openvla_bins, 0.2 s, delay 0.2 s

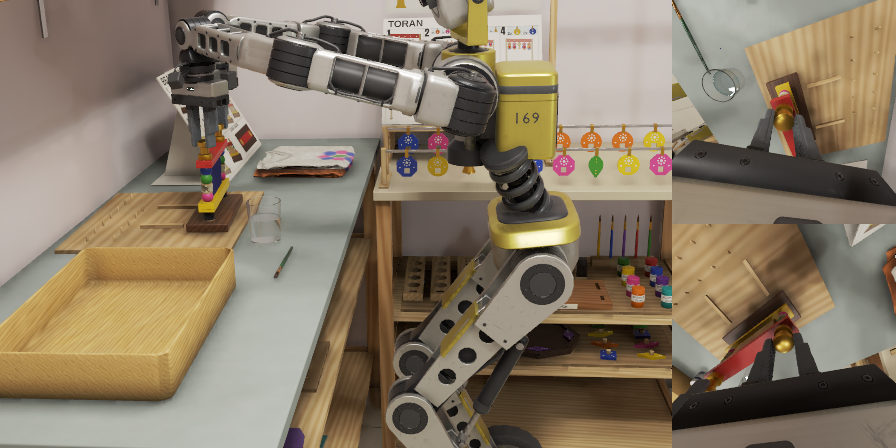R -252 -214 1984, 4 95 31, 43 -29 85, 27. L -262 -165 1832, 4 95 30, -82 -15 55, 27. Base. Camera 591, -4 -95 -31

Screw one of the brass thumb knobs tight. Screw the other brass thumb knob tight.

128 128 128 131 200 150 57 128 128 129 130 199 151 58 128 128 128
